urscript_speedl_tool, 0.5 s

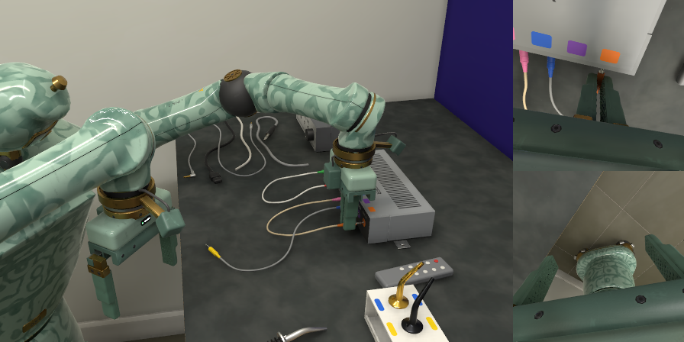R -169 472 557, 0 100 0, -50 0 -87, 110. L 149 534 780, -1 100 0, 16 0 -99, 6. Camera 574, -1 48 88, 100 3 0

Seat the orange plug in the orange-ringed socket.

speedl(in_tool([-0.001, 0.000, -0.001, 0.00, 0.00, 0.00]), a=5) # right
rq_move(0) # right
speedl(in_tool([0.037, 0.000, 0.000, 0.00, 0.01, 0.00]), a=5) # left
rq_move(255) # left
